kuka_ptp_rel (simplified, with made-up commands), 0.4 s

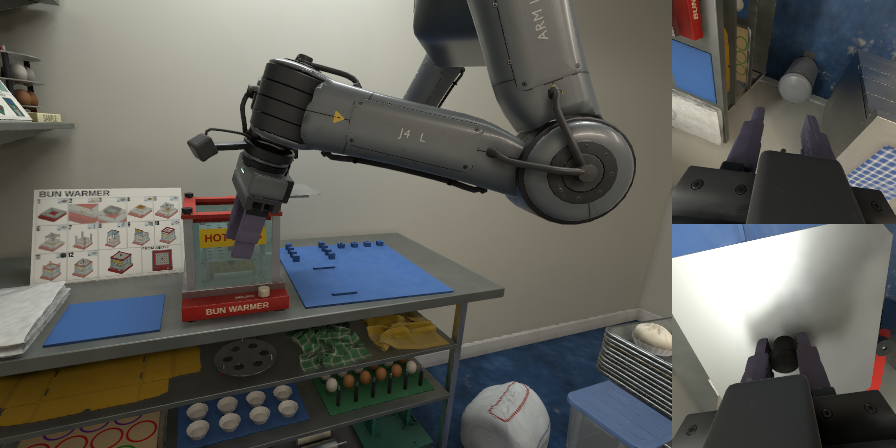R joints 20 -2 13 87 -21 -108 145, 528 -295 321, -1 -1 -100, -69 73 0, 29. L joints -29 -4 12 136 -65 -83 -77, 295 226 319, 35 0 -94, -70 66 -26, 42. Torso joints 774. Base. Camera -27 654 482, 36 -90 -25, -93 -38 5

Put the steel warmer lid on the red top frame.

R: PTP_REL {A1 12.52, A2 -1.02, A3 -11.46, A4 -19.38, A5 6.19, A6 6.46, A7 6.42}
R: GRIP(1.5)
L: PTP_REL {A1 -0.03, A2 0.03, A3 -0.03, A4 0.02, A5 0.00, A6 0.01, A7 0.05}
